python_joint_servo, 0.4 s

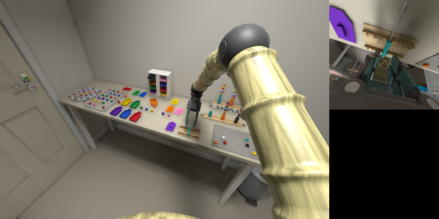R joints 120 -9 3 76 14 -83 12, 746 -69 873, -63 11 -77, -17 -99 0, 31. Torso joints 593. Camera 136 12 1454, 78 11 -62, 14 -99 0
arm.servo_j([2.101, -0.155, 0.049, 1.321, 0.238, -1.444, 0.204])
arm.gripper.move(0.031)
torso.move(0.593)

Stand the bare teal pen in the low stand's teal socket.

arm.servo_j([2.062, -0.156, 0.048, 1.310, 0.236, -1.416, 0.202])
